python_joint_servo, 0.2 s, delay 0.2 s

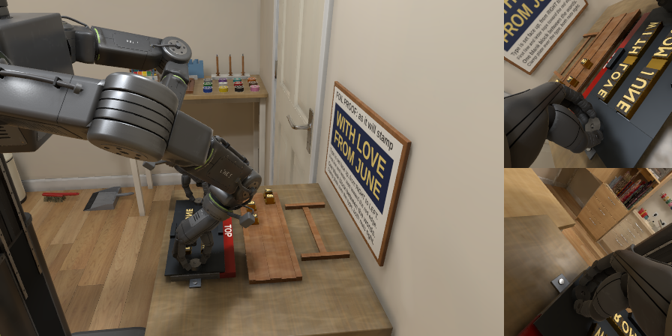R joints 91 26 -132 86 121 -80 -148, 403 -191 34, -4 -1 -100, -97 -23 4, 19, tips 12 23 104, 20 54 105, 5 54 105, -9 34 54, -18 33 49. L joints 79 31 -123 123 15 -67 103, 404 48 35, 3 -1 -100, -95 30 -3, 18, tips 14 -24 104, 20 -54 105, 4 -55 104, -8 -34 52, -17 -33 47. Torso joints 855. Base. Camera 462 -766 555, 9 88 -47, 99 -11 0
right.servo_j([1.582, 0.453, -2.303, 1.492, 2.115, -1.394, -2.585])
right.gripper.move(0.019)
right.move_thumb(0.012, 0.023, 0.104)
right.move_index(0.020, 0.054, 0.105)
right.move_middle(0.005, 0.054, 0.105)
right.move_ring(-0.009, 0.034, 0.054)
right.move_little(-0.018, 0.033, 0.049)
left.servo_j([1.382, 0.536, -2.153, 2.148, 0.270, -1.178, 1.802])
left.gripper.move(0.018)
left.move_thumb(0.014, -0.024, 0.104)
left.move_index(0.020, -0.054, 0.105)
left.move_middle(0.004, -0.055, 0.104)
left.move_ring(-0.008, -0.034, 0.052)
left.move_little(-0.017, -0.033, 0.047)
torso.move(0.855)
base.move(0.000, 0.000, 0.000)

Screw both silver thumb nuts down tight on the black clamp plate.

right.servo_j([1.548, 0.713, -2.242, 1.547, 2.350, -1.094, -2.089])
right.gripper.move(0.003)
right.move_thumb(0.016, 0.049, 0.095)
right.move_index(0.018, 0.042, 0.102)
right.move_middle(0.005, 0.043, 0.100)
right.move_ring(-0.009, 0.034, 0.051)
right.move_little(-0.017, 0.034, 0.047)
left.servo_j([1.615, 0.571, -2.376, 2.007, 0.343, -0.333, 1.174])
left.gripper.move(0.003)
left.move_thumb(0.015, -0.046, 0.096)
left.move_index(0.018, -0.044, 0.101)
left.move_middle(0.005, -0.045, 0.100)
left.move_ring(-0.008, -0.034, 0.050)
left.move_little(-0.017, -0.033, 0.045)
